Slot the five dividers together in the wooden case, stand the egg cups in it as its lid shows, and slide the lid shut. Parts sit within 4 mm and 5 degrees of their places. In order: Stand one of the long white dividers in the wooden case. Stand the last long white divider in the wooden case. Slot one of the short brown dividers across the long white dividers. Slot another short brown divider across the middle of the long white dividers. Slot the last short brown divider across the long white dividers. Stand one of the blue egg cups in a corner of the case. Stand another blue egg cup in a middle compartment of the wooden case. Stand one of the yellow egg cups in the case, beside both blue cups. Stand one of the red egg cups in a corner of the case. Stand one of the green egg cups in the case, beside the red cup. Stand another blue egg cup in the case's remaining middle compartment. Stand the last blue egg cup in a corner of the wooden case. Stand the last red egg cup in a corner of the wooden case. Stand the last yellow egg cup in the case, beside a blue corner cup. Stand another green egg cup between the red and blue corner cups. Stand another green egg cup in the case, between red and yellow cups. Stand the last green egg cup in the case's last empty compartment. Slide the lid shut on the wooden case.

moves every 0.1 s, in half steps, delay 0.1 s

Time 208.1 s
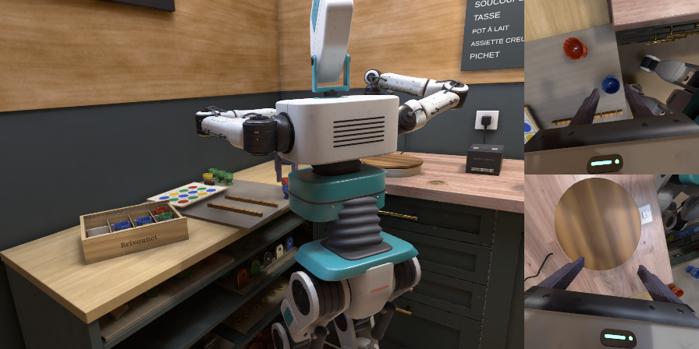C514 R613559613500600500408500461128e673511572 L521589582500600500581500441060e454523549

L502524499501500502500
L502526499
L502522499
L500514500
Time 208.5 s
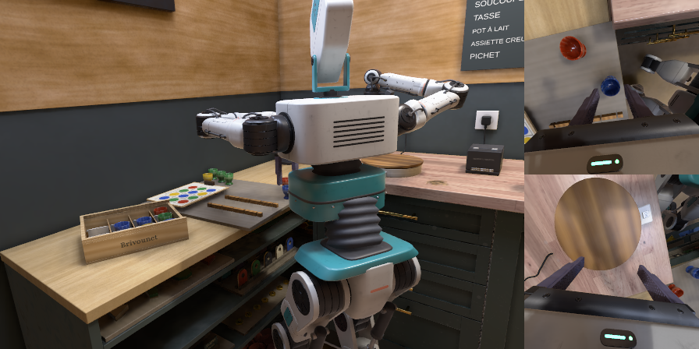C514 R613559613500600500408500461128e673511572 L521593582500600500581500441060e454525549

hold
hold
L500500500500500500460
L500500500500500500460
L500500500500500500460
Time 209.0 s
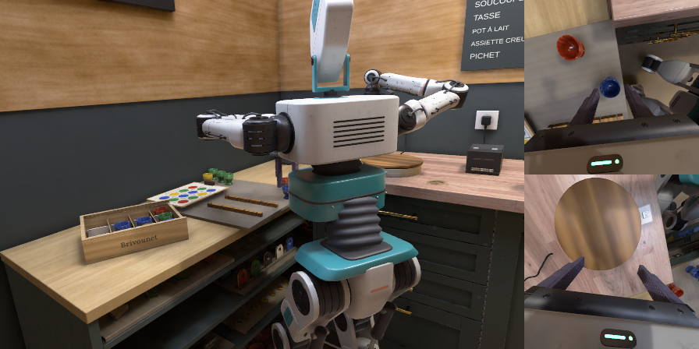C514 R613559613500600500408500461128e673511572 L521594582500600500581500441060e454526549

L500500500500500500460
L500500500500500500490
L500500500500500500490
L500500500500500500490
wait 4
L500480500
L500456500
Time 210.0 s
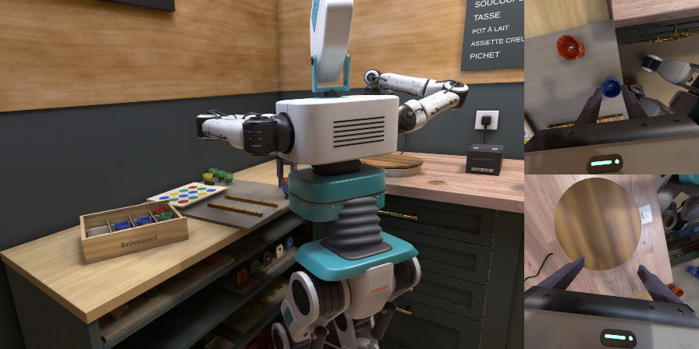C514 R613559613500600500408500461128e673511572 L521595582500600500581500441047e454526549

L500430500
L495414497
L470424486500494500500
L446446475500488500500
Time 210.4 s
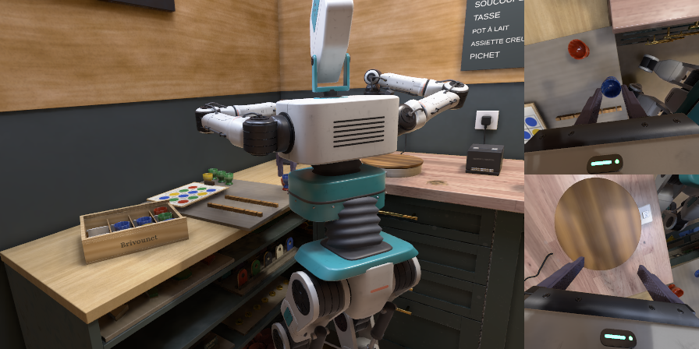C514 R613559613500600500408500461128e673511572 L521580582500600500581500441047e454519548

L430468469499478498500e446482451
L426484468499470498500e443488444
L417492462498466501500
L409494459498466501500
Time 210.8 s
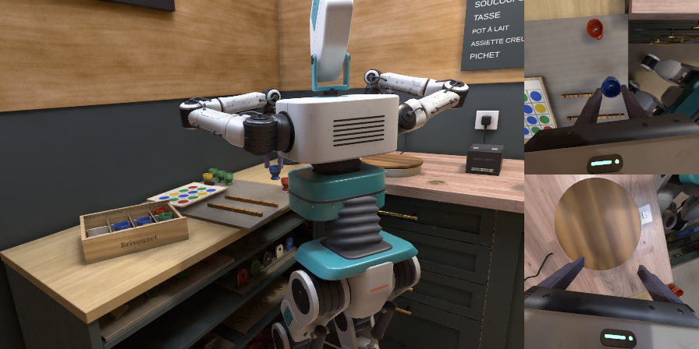C514 R613559613500600500408500461128e673511572 L507572576501600501589500455047e442514537

L407494457498466501500
L406496456498466501500
L405496457498468501500
L405496457498468501500
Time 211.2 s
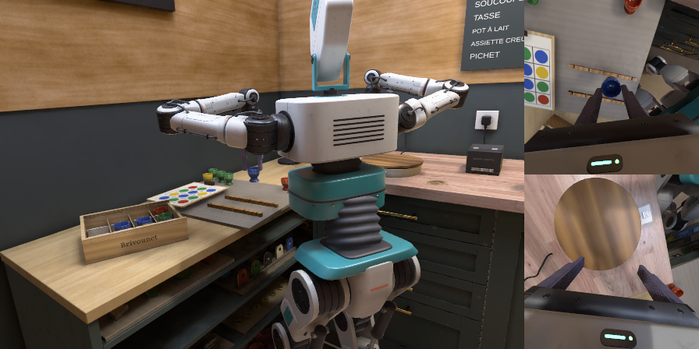C514 R613559613500600500408500461128e673511572 L486571566500600500598500481047e429516519

L406496456500466500500
L407496457500466500500
L406498459498468501500
L405498457498468501500
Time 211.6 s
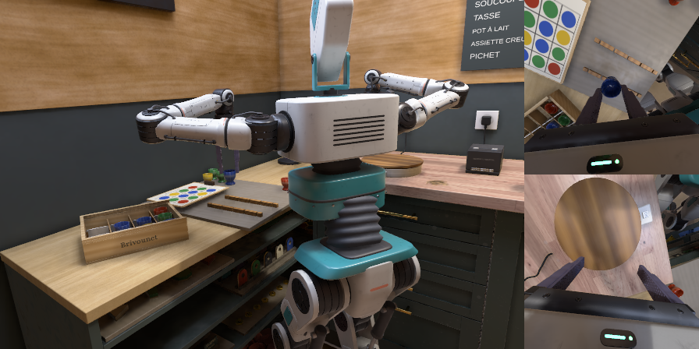C514 R613559613500600500408500461128e673511572 L464570557501600501600499507047e421519497

L405498457500468503500
L405498457500468503500
L406498459498466501500
L406500459500466500500
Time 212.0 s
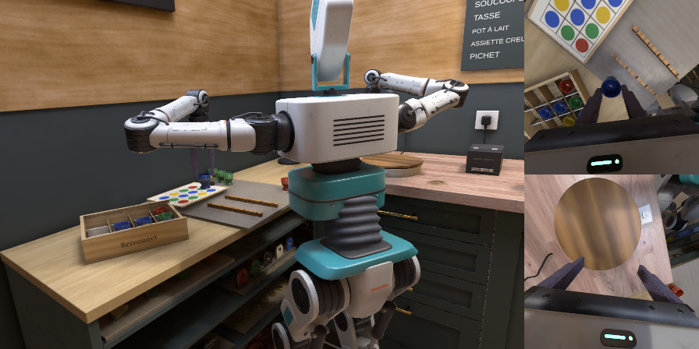C514 R613559613500600500408500461128e673511572 L443570547500600500595500531047e421522478

L405502457501468502500
L405500457500468503500
L406500459498468501500
L406502459498468501500
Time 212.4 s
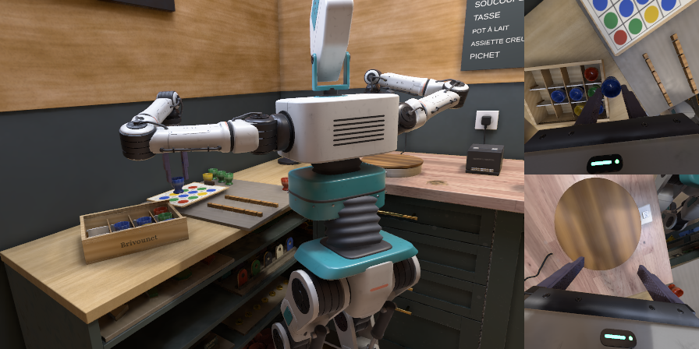C514 R613559613500600500408500461128e673511572 L422570538500600501584499555047e423524465

L405504457500466503500
L405504457501466502500
L406504459500468500500
L406504459498468501500
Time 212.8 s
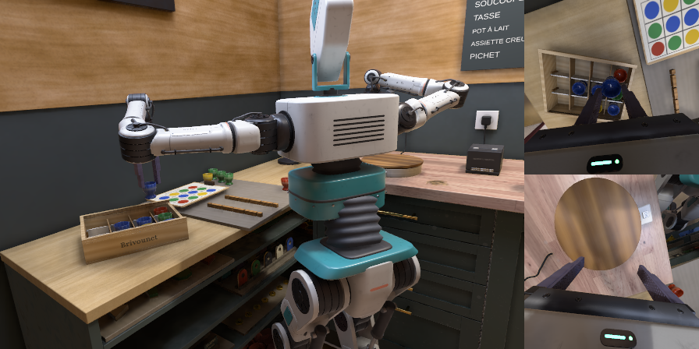C514 R613559613500600500408500461128e673511572 L400571528501600501567499574047e424525460

L407504460500468503500
L411502462500466503500
L426504468500466503500
L441506476500468503500
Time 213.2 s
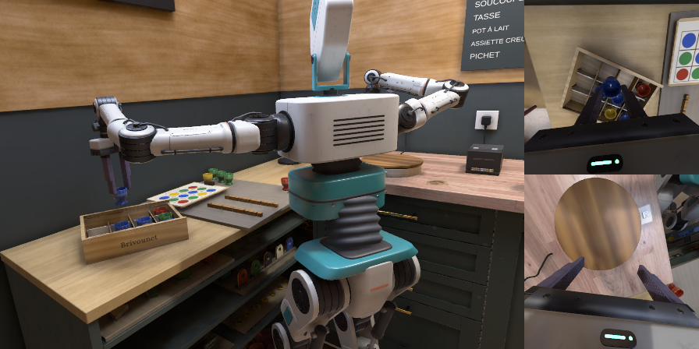C514 R613559613500600500408500461128e673511572 L380572519501600501546499589047e424525462

L447506479500476503500
L449508480498486501500
L458516483
L471522490
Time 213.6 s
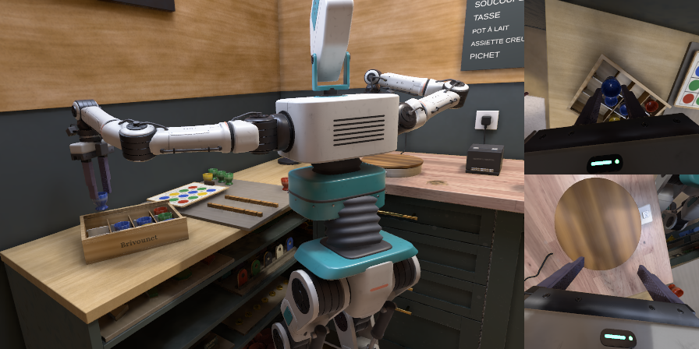C514 R613559613500600500408500461128e673511572 L367573513501600500528500596047e422524466

Re500502500 L485516494e500494500
L496506498
hold
hold
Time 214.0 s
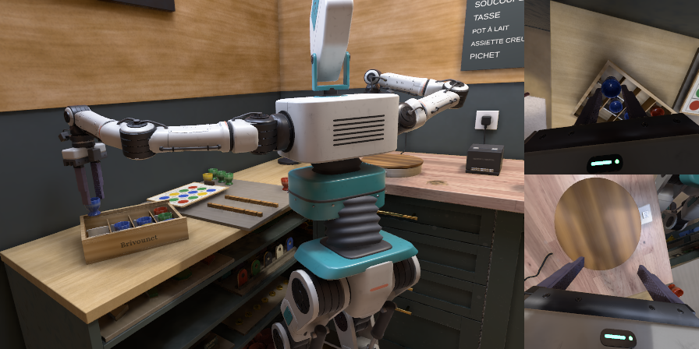C514 R613559613500600500408500461128e673511573 L363577512500600500528500596047e422524468

hold
L498516501
L498536501
L500552500
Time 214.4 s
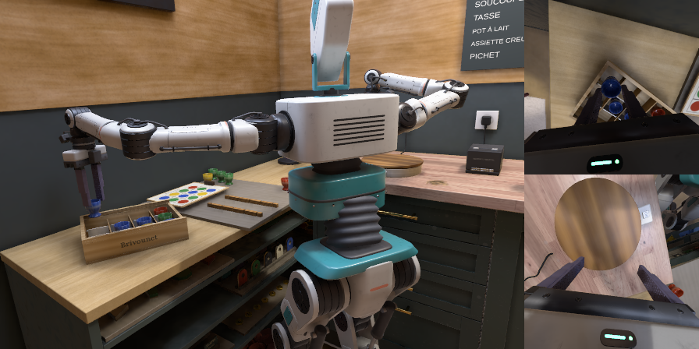C514 R613559613500600500408500461128e673511573 L363579512500600500528500596047e422524467

L500560500
L500556500
L500548500
L500534500
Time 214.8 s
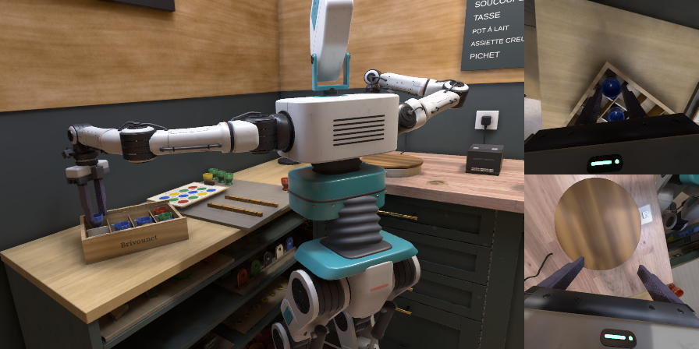C514 R613559613500600500408500461128e673511573 L363592512500600500528500596047e422526466

L500522500501500502510
L500510500501500502506
hold
hold
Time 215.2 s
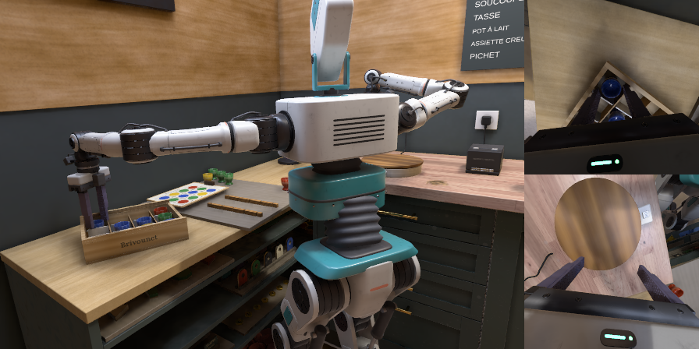C514 R613559613500600500408500461128e673511573 L363596512499600500528500596057e423527466

hold
hold
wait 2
L500480500
L505458503500500500507
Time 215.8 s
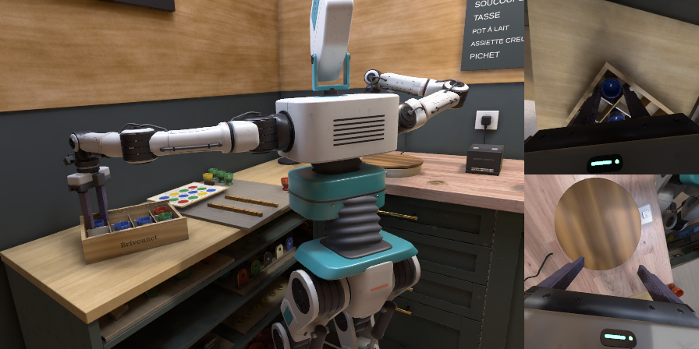C514 R613559613500600500408500461128e673511573 L363596512499600500528500596053e423527466

L528446518
L552446535
L574462548499502498500
L586480556
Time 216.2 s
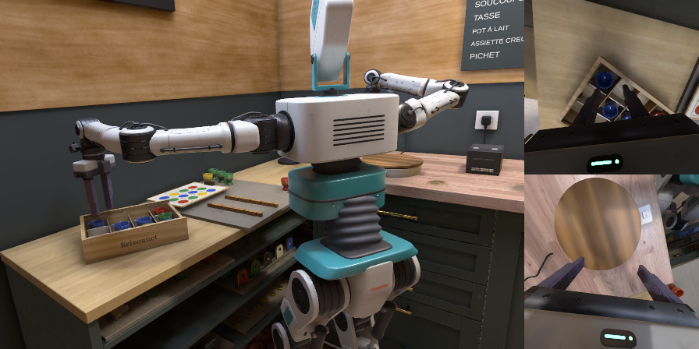C514 R613559613500600500408500461128e673511573 L369585516499600500528500596053e423525463

L588492559
L590496558
L591496560502502499500
L591496560
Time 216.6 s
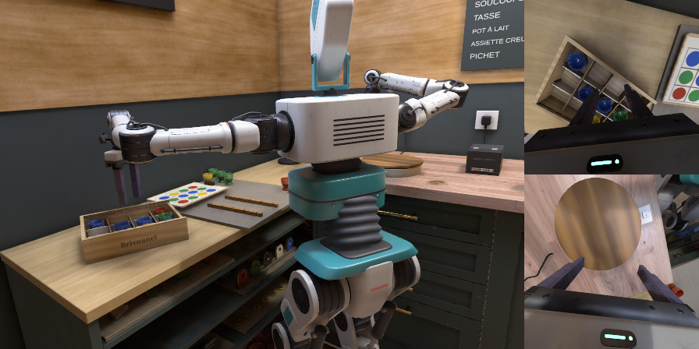C514 R613559613500600500408500461128e673511573 L388582528499600500529501596060e423525463

L591496560500502497500
L591498560
Re500502500 L591498560e490492542
L590498558e493488548
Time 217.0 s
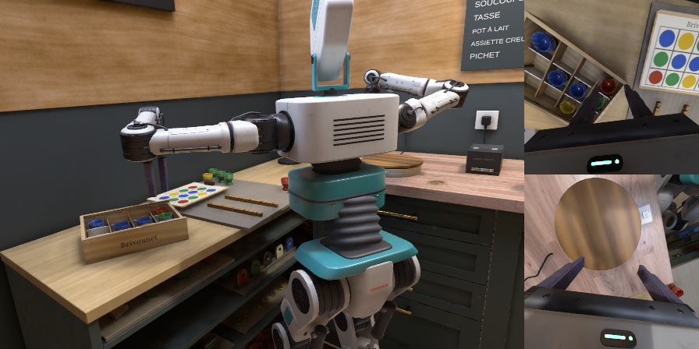C514 R613559613500600500408500461128e673511573 L409581542499600500530500595060e422526468

L588496559502502499500
L589498561
L591498560
L590500558499502498500
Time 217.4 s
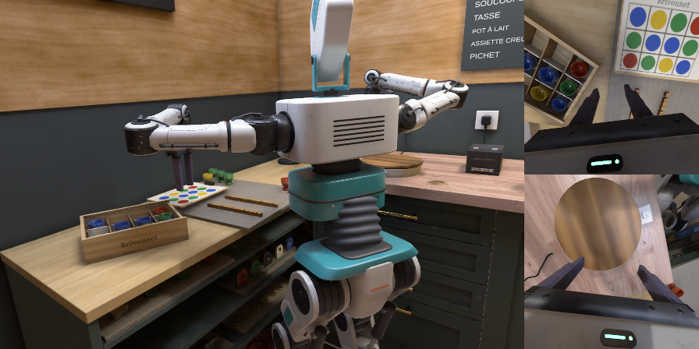C514 R613559613500600500408500461128e673511573 L429581555499600500531500595060e420524481

L590500558
L591500560502502499500
L588500559
L588502559e523490587
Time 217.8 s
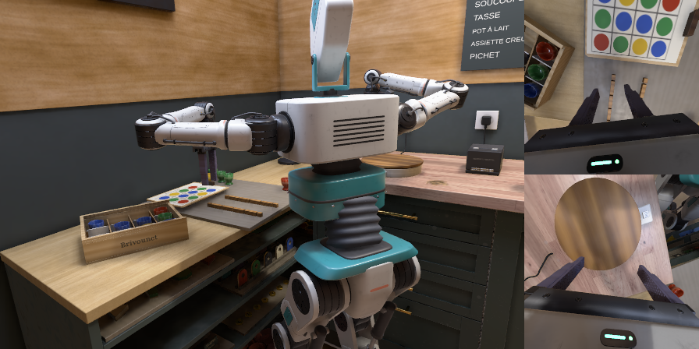C514 R613559613500600500408500461128e673511573 L449581568500600500532500595060e422523499

L588502559e530490589
L588502559502502499500e536492587
L590504558
L590504558
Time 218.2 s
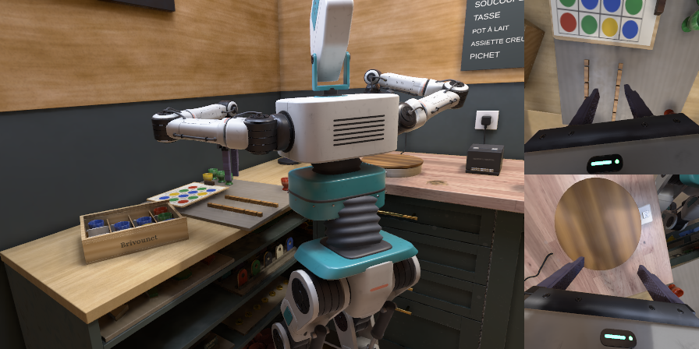C514 R613559613500600500408500461128e673511573 L469581581500600500533500594060e428521519

L589504561500502500500
L589504561
L590504558
L588504557503502500500
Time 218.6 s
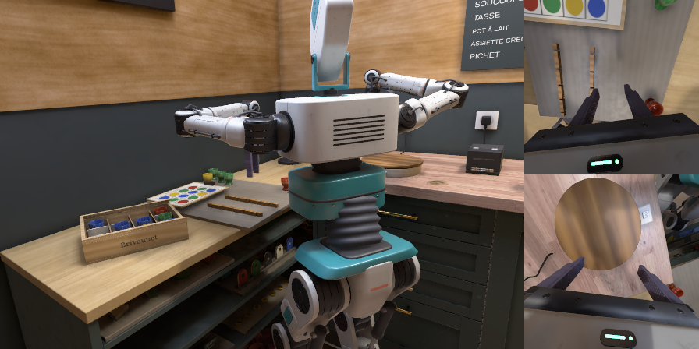C514 R613559613500600500408500461128e673511573 L490582594500600499534501594060e441521538

L588506557
L587506558502502499500
L576510551
L560514541
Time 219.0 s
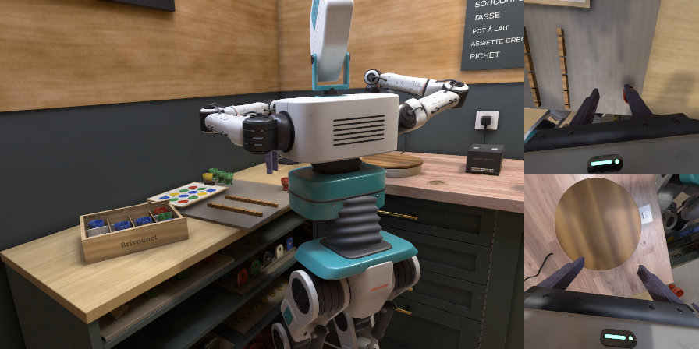C514 R613559613500600500408500461128e673511573 L510583607499600499535501594060e459521552

L543522530
L527526520
L513518510
L503506503
